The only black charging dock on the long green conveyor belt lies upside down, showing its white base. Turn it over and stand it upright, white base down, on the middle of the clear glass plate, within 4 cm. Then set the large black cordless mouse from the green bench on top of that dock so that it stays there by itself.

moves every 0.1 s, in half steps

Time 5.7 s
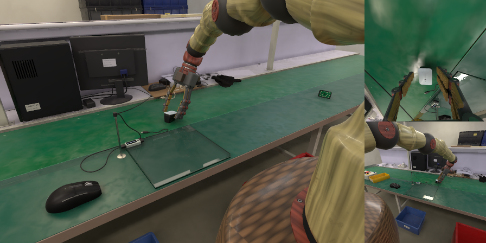C526 R488596477462590477575516436064e532499395

R496500493502500501463
hold
hold
hold
hold
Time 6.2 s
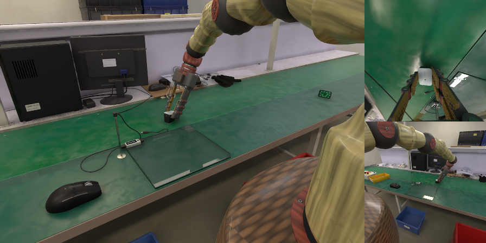C526 R488596477462590477576516436036e532499395

R498480491506500493500
R498464485514500488491
R497454474522500483500
R503458463524500482500
R503464453525498478500
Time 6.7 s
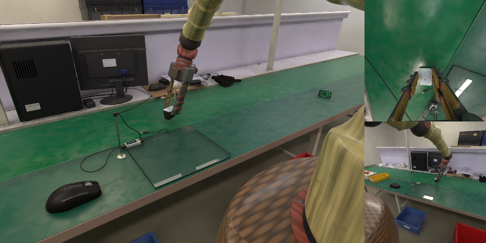C526 R488589472473596492577517439036e528476388

R503470447528498477500
R503476440528500475500
R504480437529500473500
R502480436529500473500
R502484436530500476500
